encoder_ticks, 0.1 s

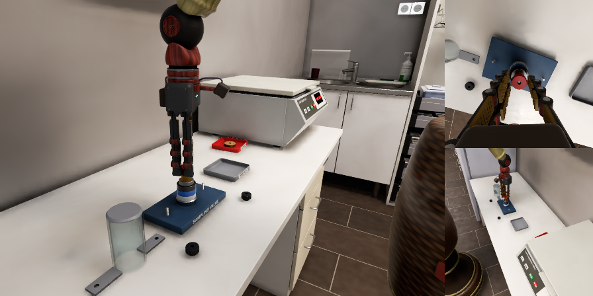R joints 45 27 36 81 0 35 -13, 458 -422 867, 0 0 -100, -52 -85 0, 33. Torso joints 263. Base. Camera 620 134 1112, -39 -86 -34, -91 40 2
2556,2357,2454,2973,2047,2452,1898,33,263,0,0,2048

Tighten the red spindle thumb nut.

2557,2357,2454,2974,2047,2452,1544,33,263,0,0,2048
